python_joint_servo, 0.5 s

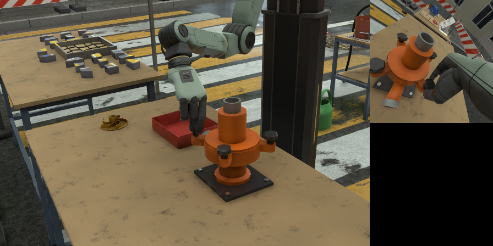R joints -2 26 84 30 -87 -51, 674 134 947, 0 0 -100, 53 85 0, 19, tips 20 29 148, 20 82 150, 8 52 79, -13 50 71. Torso joints 734. Base. Camera 1483 853 1440, -66 -62 -41, -67 74 -5
arm.servo_j([-0.039, 0.449, 1.462, 0.515, -1.515, -0.893])
arm.gripper.move(0.019)
arm.move_thumb(0.020, 0.029, 0.148)
arm.move_index(0.020, 0.082, 0.150)
arm.move_middle(0.008, 0.052, 0.079)
arm.move_ring(-0.013, 0.050, 0.071)
torso.move(0.734)
base.move(0.000, 0.000, 0.000)

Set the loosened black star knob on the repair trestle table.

arm.servo_j([-0.028, 0.715, 0.994, 0.649, -1.780, -1.616])
arm.gripper.move(0.004)
arm.move_thumb(0.021, 0.048, 0.143)
arm.move_index(0.022, 0.064, 0.146)
arm.move_middle(0.008, 0.053, 0.076)
arm.move_ring(-0.013, 0.051, 0.068)
